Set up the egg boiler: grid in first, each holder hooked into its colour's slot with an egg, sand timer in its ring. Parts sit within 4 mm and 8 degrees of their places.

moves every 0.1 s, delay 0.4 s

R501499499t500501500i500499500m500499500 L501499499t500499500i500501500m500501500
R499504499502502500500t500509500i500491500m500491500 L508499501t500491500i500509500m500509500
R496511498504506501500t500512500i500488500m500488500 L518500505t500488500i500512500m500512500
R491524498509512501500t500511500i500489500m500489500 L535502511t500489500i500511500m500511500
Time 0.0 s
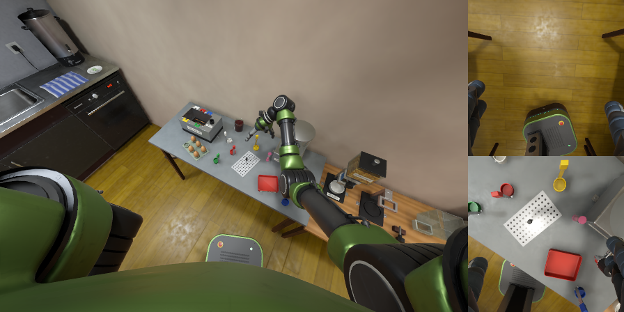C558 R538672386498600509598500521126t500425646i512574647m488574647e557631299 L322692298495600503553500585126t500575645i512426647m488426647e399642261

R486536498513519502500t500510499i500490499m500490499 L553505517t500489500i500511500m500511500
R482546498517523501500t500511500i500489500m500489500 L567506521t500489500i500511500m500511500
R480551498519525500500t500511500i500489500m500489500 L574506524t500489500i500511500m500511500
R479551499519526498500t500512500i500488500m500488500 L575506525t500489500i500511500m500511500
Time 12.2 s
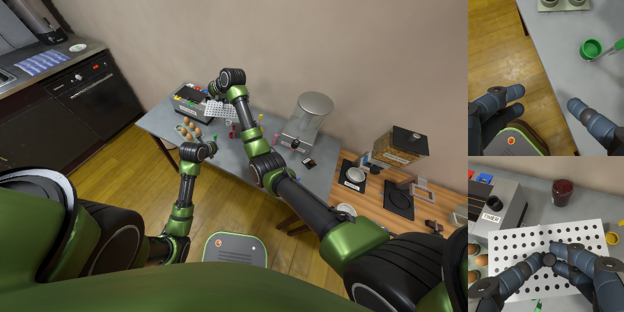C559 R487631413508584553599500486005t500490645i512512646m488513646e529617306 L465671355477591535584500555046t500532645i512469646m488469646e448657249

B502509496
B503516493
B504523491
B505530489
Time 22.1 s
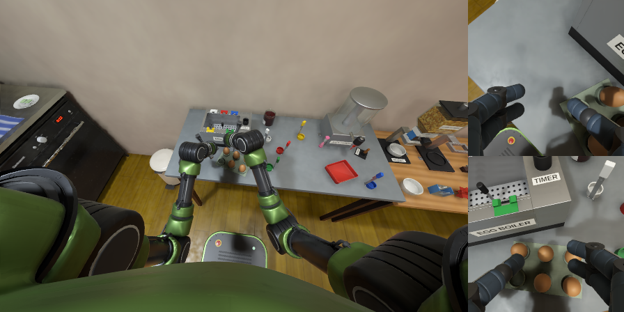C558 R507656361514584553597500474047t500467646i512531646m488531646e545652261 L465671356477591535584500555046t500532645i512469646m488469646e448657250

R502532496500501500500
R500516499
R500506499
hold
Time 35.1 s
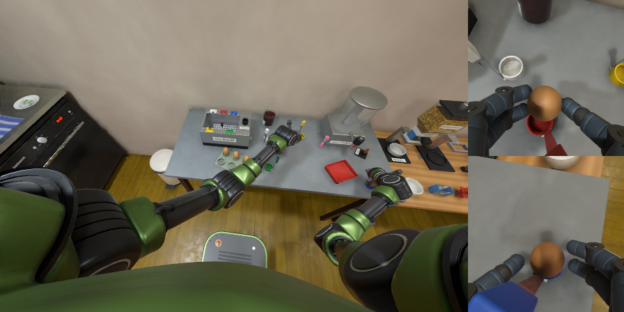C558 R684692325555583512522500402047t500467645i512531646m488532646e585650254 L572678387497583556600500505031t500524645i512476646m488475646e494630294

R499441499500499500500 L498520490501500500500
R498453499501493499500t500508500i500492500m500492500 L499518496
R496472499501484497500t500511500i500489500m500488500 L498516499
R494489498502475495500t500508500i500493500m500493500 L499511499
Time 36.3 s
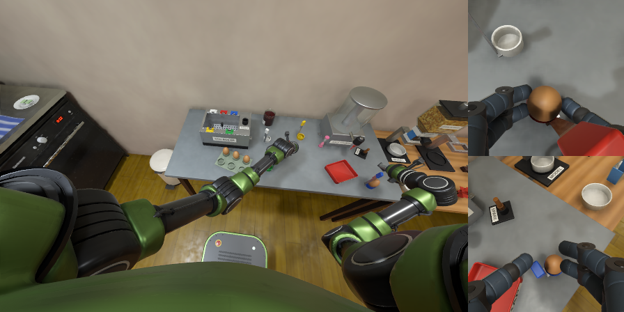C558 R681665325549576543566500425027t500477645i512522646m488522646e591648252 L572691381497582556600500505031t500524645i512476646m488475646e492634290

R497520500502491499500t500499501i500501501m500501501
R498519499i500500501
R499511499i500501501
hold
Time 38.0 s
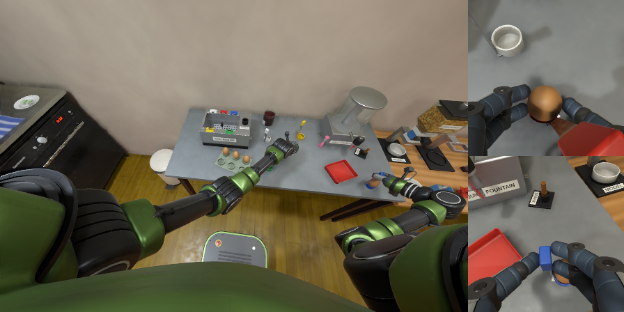C558 R678674326526568568593500465009t500486646i512513647m488513647e599644251 L572692381497583556600500505036t500526645i512474646m488473646e492634290

R499497499m500488495 L499497499
R499490500i500488495 L499489499
R498482501500502500500 L499479499
R493477507500507499500i500487495 L498466501
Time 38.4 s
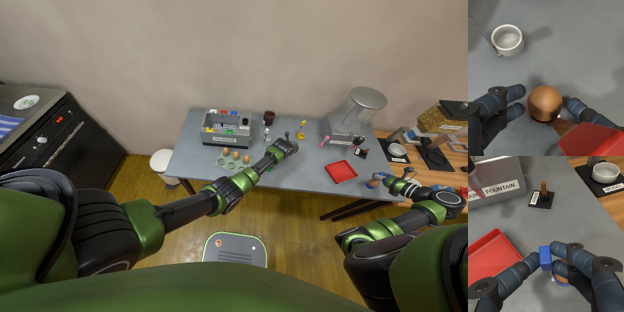C558 R678674326526568568593500465007t500488646i512512647m488512647e599644251 L572692381497583556600500505046t500532645i512469646m488469646e492634290

R487476514500513499500 L496458504502501500500
R480472524499522499500 L490452513505504500500
R475467531499529499500 L483451522509507500500
R471463536499533499500 L472453523511508500500
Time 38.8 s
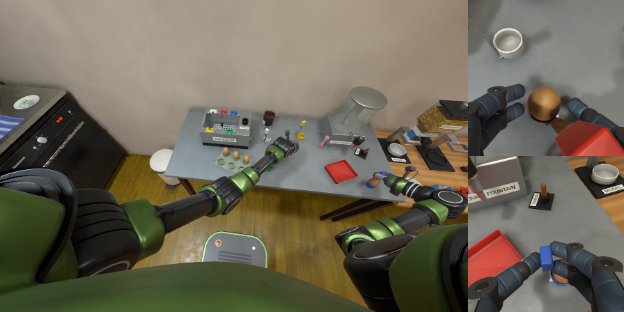C558 R678671327526568568593500464006t500488645i512512647m488512647e599644251 L572689381497583556600500505046t500532645i512469646m488469646e491634290

R469461537500535498500 L462458516510508500500
R470461536500534498500 L450469498507506500500
R472463535500533498500 L440480482505504500500
R473464535500532499500 L434490470
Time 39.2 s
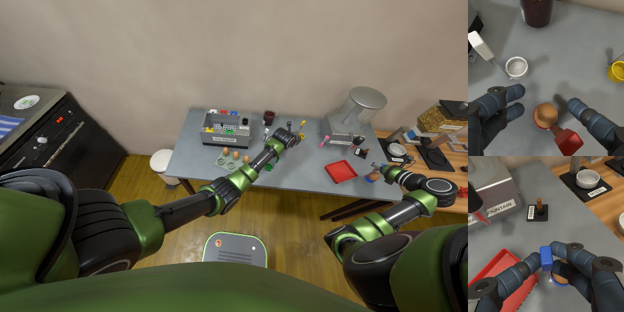C558 R673662334542569559582498443006t500488645i512512647m488512647e590648253 L569673385499579561600500501046t500532645i512469646m488469646e489635291

R474465534500532499500 L432495465501500500500
R474464535500532499500 L431499464499499500500
R474465535499533499500 L430503465497498500500
R475466534499532499500 L430508468495496500500
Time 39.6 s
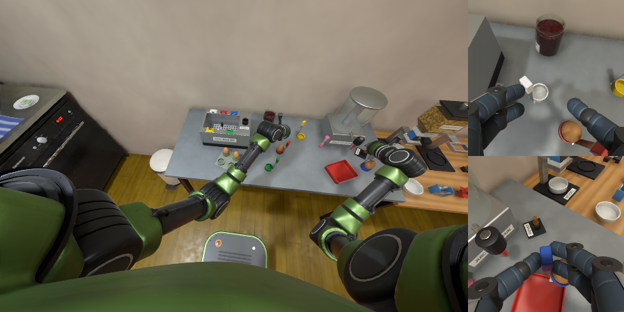C559 R664649347563569535552496415006t500488645i512512647m488512647e582650259 L554661387505573568600500493046t500532645i512469646m488469646e479643286

R477468531499529499500 L430514472493494501500
R482474524499523499500 L434519478491492501500
R486481516499517500500 L441522483490492501500
R492489508 L455519489491493500500
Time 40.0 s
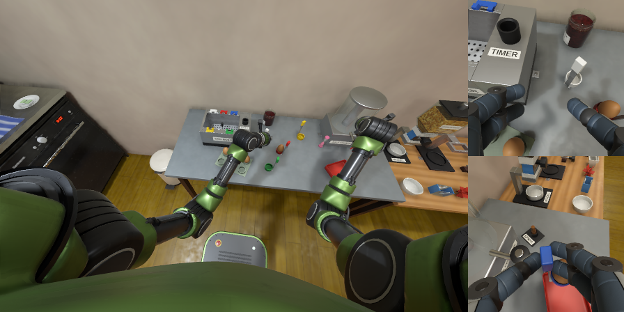C558 R655637359572569507515495401006t500488645i512512647m488512647e580644275 L529660375505573568600500492046t500532645i512469646m488469646e463652272

R496494503500504500500 L470515494494494500500
L485509497
hold
hold
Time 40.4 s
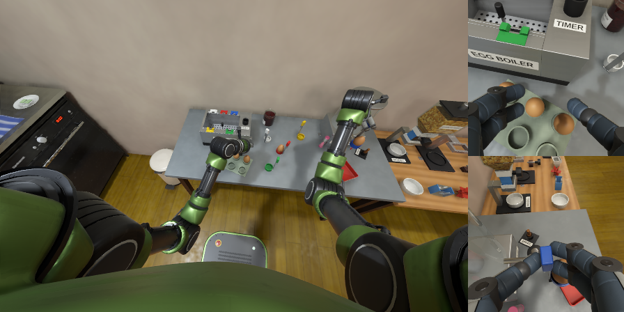C559 R649628368571568484484493401006t500488645i512512647m488512647e579634291 L506666366500579561600500500046t500532645i512469646m488469646e453656261

L499499499499500500500
L499499499
hold
hold
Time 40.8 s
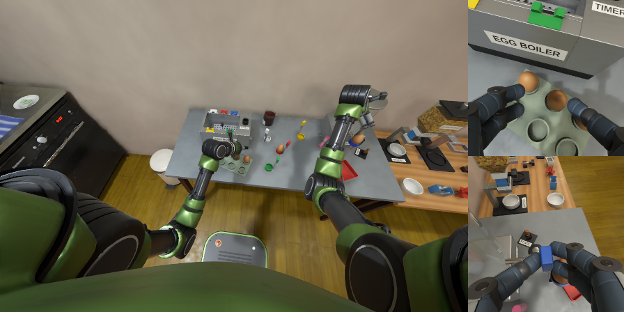C558 R648627369571568481481493402006t500488645i512512647m488512647e579633293 L498670365497582557600500505046t500532645i512469646m488469646e451656258

hold
R500499498
R500500498
hold
hold
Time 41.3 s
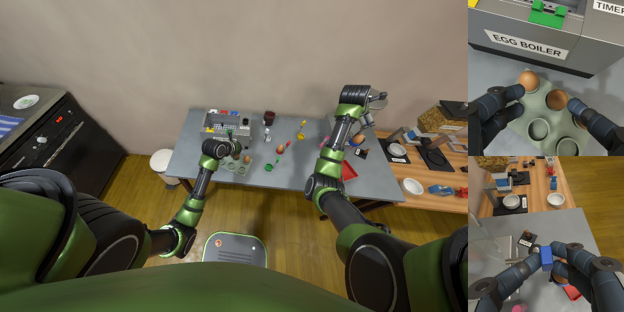C558 R648627369571568481481493402006t500488645i512512647m488512647e579633293 L498670365497583556600500505046t500532645i512469646m488469646e451656259

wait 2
B500504500
B501510500
B502517500
B503524500
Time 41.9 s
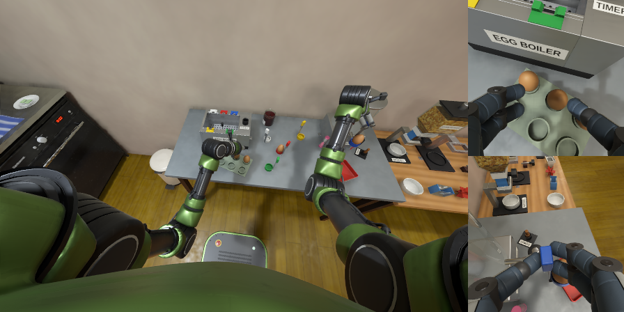C558 R648627369571568481481493402006t500488645i512512647m488512647e579633293 L498670365497583556600500505046t500532645i512469646m488469646e451656259

B504531500
B505538500
B505544500
B505549500
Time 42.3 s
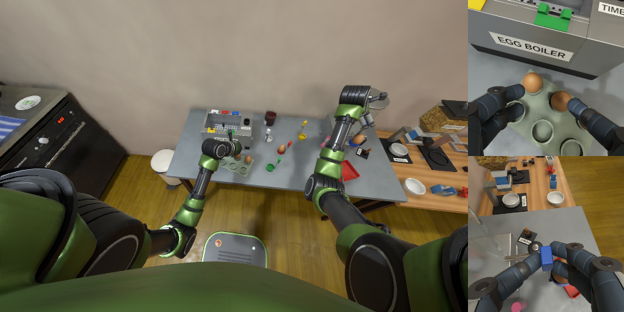C558 R648628369571568481481493402006t500488645i512512647m488512647e577633294 L498670365497583556600500505046t500532645i512469646m488469646e450656259

B506553500
B507558500
B508562499
B508565499
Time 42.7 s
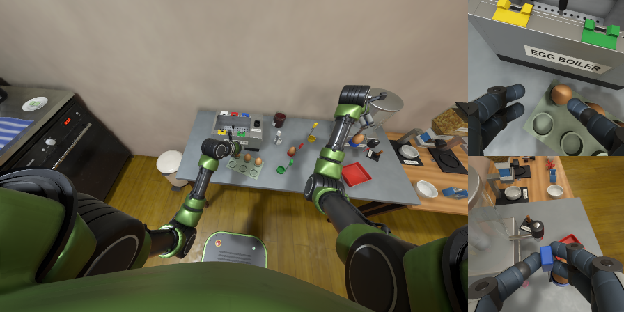C558 R648627369571568481481493402006t500488645i512512647m488512647e578633293 L498670365497583556600500505046t500532645i512469646m488469646e450656259

Rt500512495i500486494 B508567500
B508570500
B508571500
B508571500
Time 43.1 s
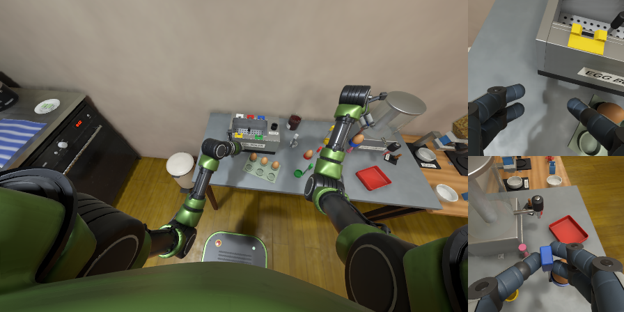C558 R648627369571568481481493402006t500488645i512512647m488512647e578633293 L498670365497583556600500505046t500532645i512469646m488469646e451656259

B508570500
B508570500
B508568500
B508565500
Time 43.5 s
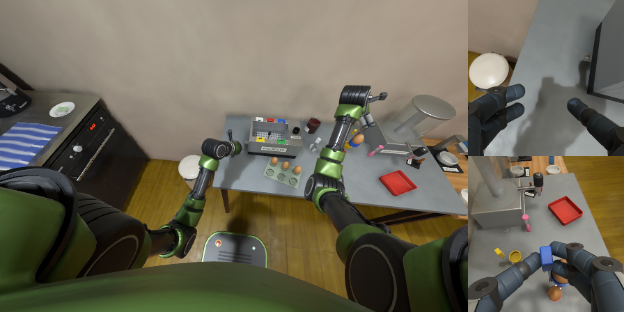C558 R648627369571568481481493402006t500488645i512512647m488512647e579633293 L498670365497583556600500505046t500532645i512469646m488469646e451656259

B508562500
B507558500
B506554499
B506549499
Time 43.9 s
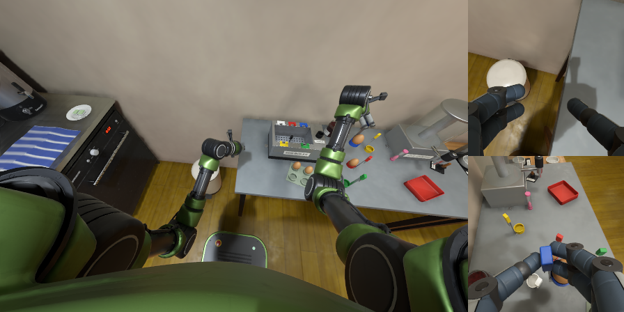C559 R648627369571568481481493402006t500488645i512512647m488512647e579633293 L498670365497583556600500505046t500532645i512469646m488469646e451656259

B505543500
B504537500
B503531500
B503525500
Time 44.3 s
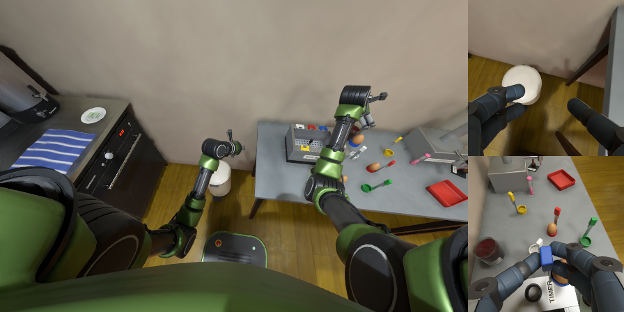C559 R649627369571568481481493402006t500488645i512512647m488512647e580633293 L499670365497583556600500505046t500532645i512469646m488469646e452656258

B502518500
B502511500
hold
hold
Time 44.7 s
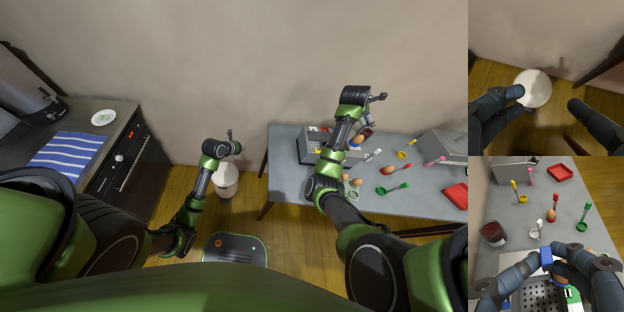C559 R649627369571568481481493402006t500488645i512512647m488512647e580633293 L499670365498583556600500505046t500532645i512469646m488469646e452656258

hold
hold
hold
hold
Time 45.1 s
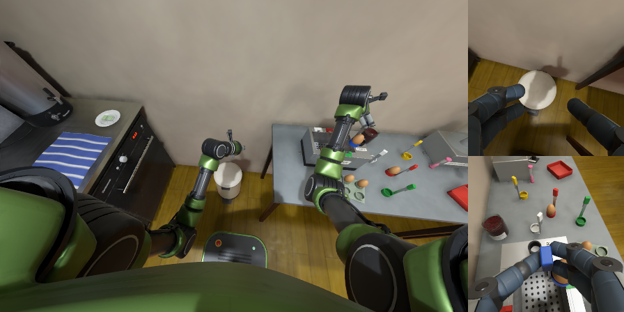C559 R649627369571568481481493402006t500488645i512512647m488512647e580633293 L499670365498583556600500505046t500532645i512469646m488469646e452656258

hold
hold
hold
R501504508
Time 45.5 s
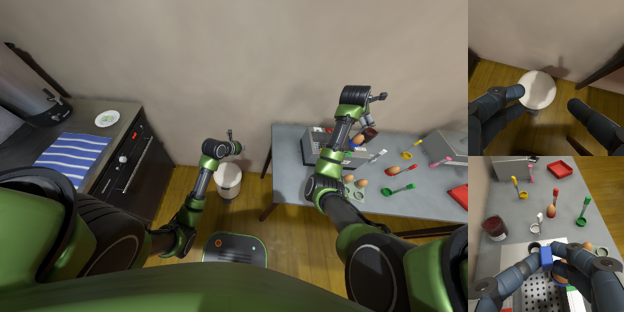C558 R648627369571568481481493402006t500488645i512512647m488512647e579633293 L498670365497583556600500505046t500532645i512469646m488469646e451656259

R501509520500499500500
R503516535501499499500
R504521543501498499500
R503523538501498499500
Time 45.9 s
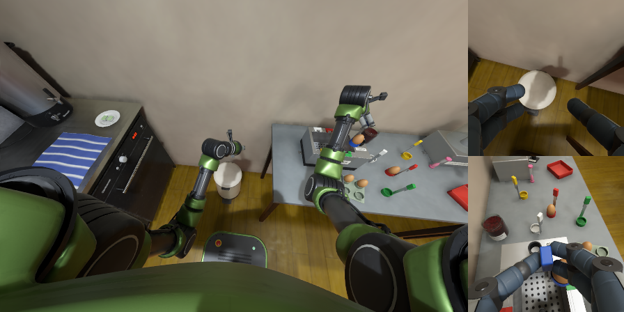C558 R648627369571568481481493402006t500488645i512512647m488512647e579633293 L498670365497583556600500505046t500532645i512469646m488469646e451656259

R502522527
R501524513
R500528505
R499532503
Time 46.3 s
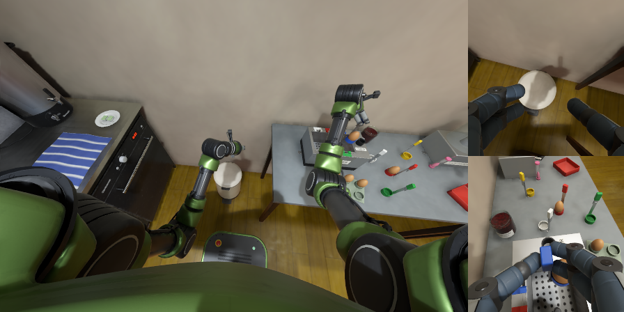C558 R650633379571568482481494402006t500488645i512512647m488512647e580628298 L498670365497583556600500505046t500532645i512469646m488469646e451656259

R499534505
R500532505
R500528503
R499523501
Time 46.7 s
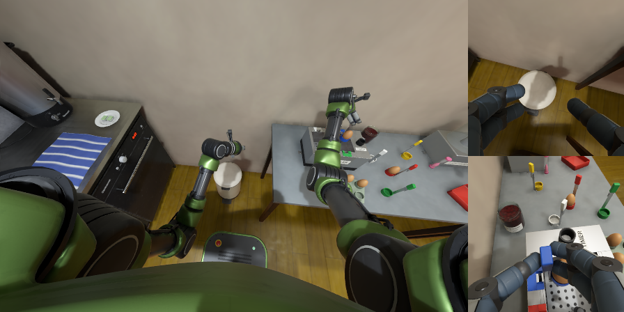C559 R651640386572568483482494402006t500488645i512512647m488512647e580626300 L498670365497583556600500505046t500532645i512469646m488469646e451656258

R499519499
R499516498
R499513498
R499509498
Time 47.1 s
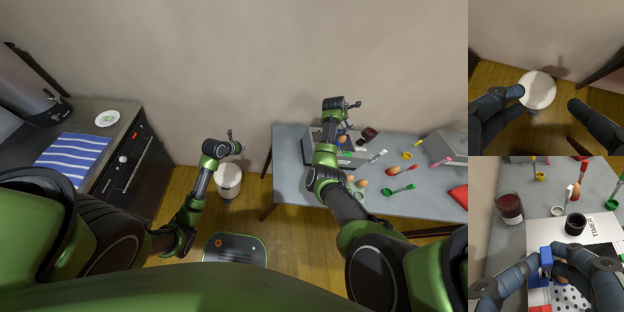C559 R651654389572568483483494402006t500488645i512512647m488512647e579627299 L498670365497583556600500505046t500532645i512469646m488469646e451656258

hold
hold
hold
Rt500506498i500493497m500494498
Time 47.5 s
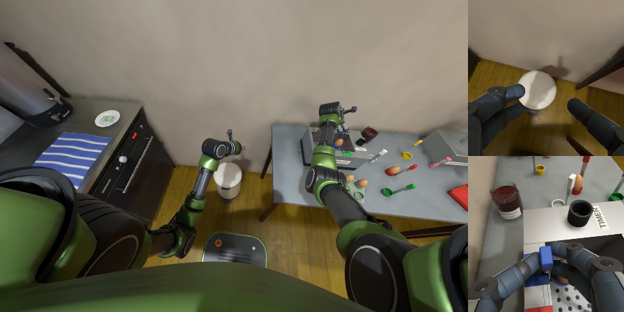C559 R651660389572567483483494402006t500488645i512512647m488512647e579628299 L498670365497583556600500505046t500532645i512469646m488469646e451656259

Rt500501500i500499500m500500501
Rt500499500i500502500m500502500
Rt500497500i500503500m500503500
Rt500496499i500503499m500504499
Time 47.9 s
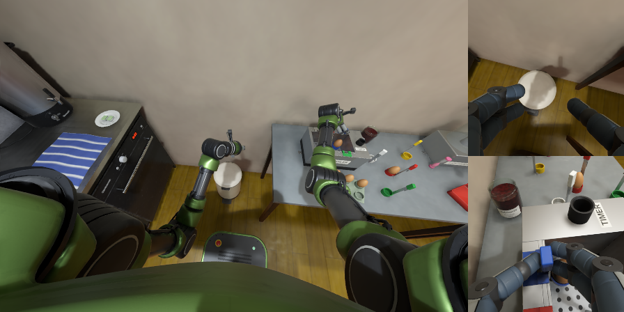C558 R651662389572568484483495402006t500488645i512512647m488512647e579628299 L498670365497583556600500505046t500532645i512469646m488469646e451656259

Rt500493499i500507499m500506499
Rt500494500i500505500
Ri500504500
Ri500501500
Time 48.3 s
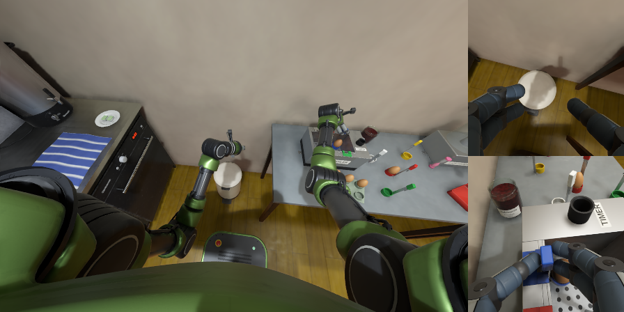C558 R651662389572568484483494402011t500486646i512515647m488515647e579628299 L498670365497583556600500505046t500532645i512469646m488469646e451656259

hold
R499493499
R499483499
R499474497501499500500
R500470492501498501500
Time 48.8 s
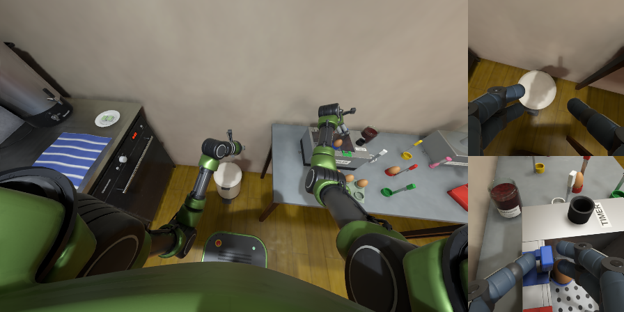C558 R651662389572568484483494402023t500480645i512520647m488520646e579628299 L498670365497583556600500505046t500532645i512469646m488469646e451656259

R501474479501496503500t500491500i500509500m500508500
R502483461501493507500t500488500i500512500m500512500
R504494444502490510500
R505500431502487512500m500506500
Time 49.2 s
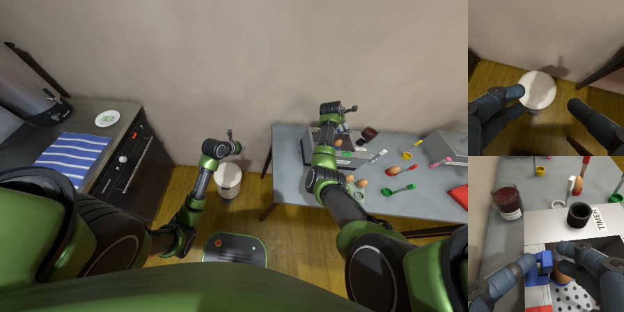C559 R651657389572568484483495402023t500479645i512520647m488520646e579628299 L498670365497583556600500505046t500532645i512469646m488469646e451656259

R506506424502486514500
R505512422501485514500
R505521424501486514500
R504531428500487514500
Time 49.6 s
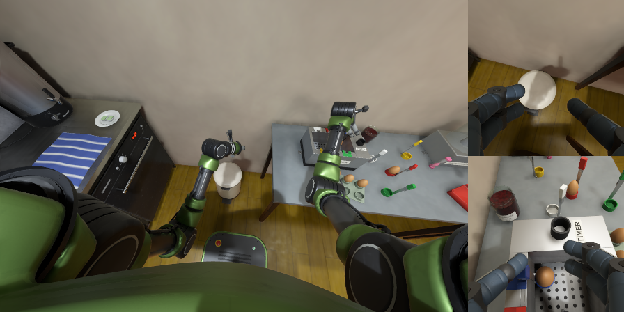C559 R652651377568573491491496400042t500470645i512529647m488529646e580636289 L498670365497583556600500505046t500532645i512469646m488469646e451656258

R504543438500489512500
R503556452499491509500
R502563469499494506500
R500563484
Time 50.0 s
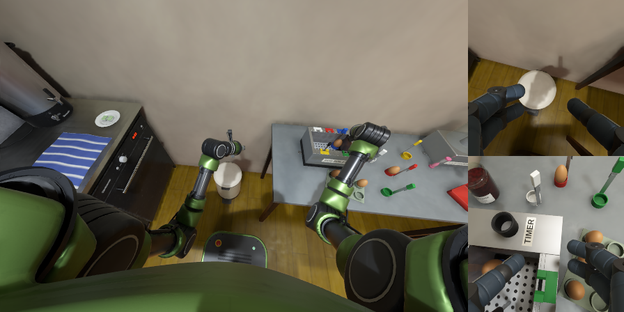C558 R653655351555583504510498401046t500468645i512532647m488531646e580647268 L498670365497583556600500505046t500532645i512469646m488469646e451656259

R499554493
R499542497
R499527498
R500513499
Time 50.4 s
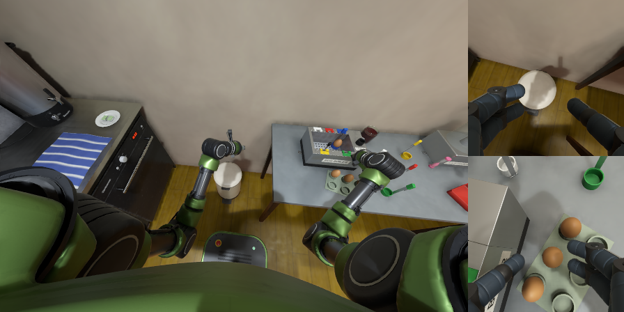C558 R654674333544589510522500402047t500468645i512532647m488531646e576653254 L498670365497583556600500505046t500532645i512469646m488469646e451656259

hold
hold
hold
hold
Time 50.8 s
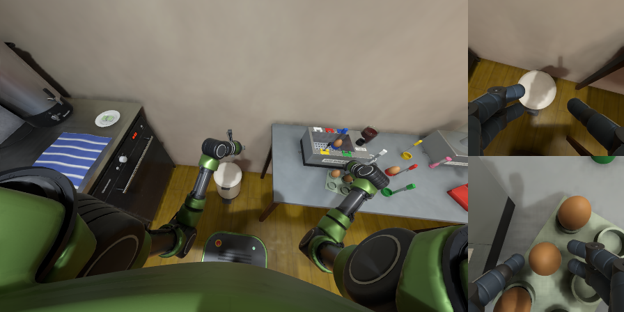C558 R654690332543590510523500403047t500468645i512532647m488531646e573654250 L498670365497583556600500505046t500532645i512469646m488469646e451656259

hold
R499498500
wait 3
Rt500505500i500495500m500495500
hold
Rt500505500i500495500
Rt500505500i500494500m500495500
Rt500505500i500494500m500495500
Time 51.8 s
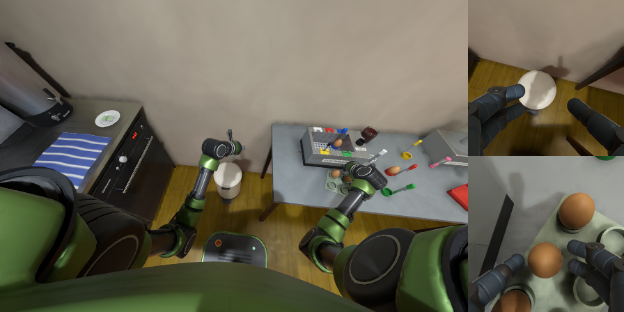C558 R654691332543590510523500403047t500468645i512532647m488531646e573654250 L498670365497583556600500505046t500532645i512469646m488469646e451656259

Rt500505500i500494500
Rt500499500i500494500m500501500
Rt500503499i500498499m500498499
R499499500t500507498i500495498m500495499
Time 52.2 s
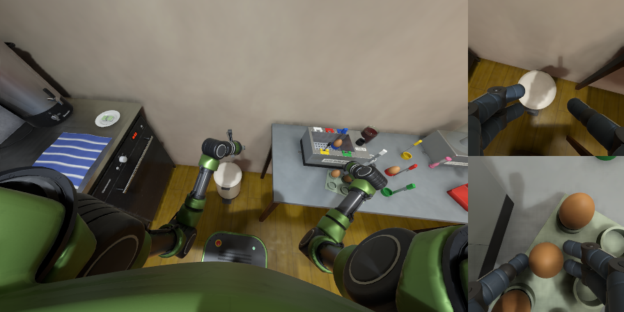C558 R654691332543590510523500403036t500473645i512526647m488526646e573654250 L498670365497583556600500505046t500532645i512469646m488469646e451656259

Rt500510497m500494499
R499494500i500495498
R499486499t500508498i500494498
R499473499i500493498m500493498
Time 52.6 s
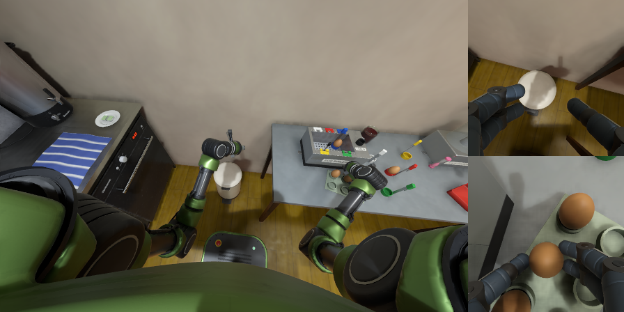C558 R654691332543590510523500403033t500473646i512522647m488525647e573654250 L498670365497583556600500505046t500532645i512469646m488469646e451656259

R499460499
R503456498t500508498m500492498
R510461495500501500500t500509498i500492498m500492498
R523472491500503500500t500510497i500491498m500491498
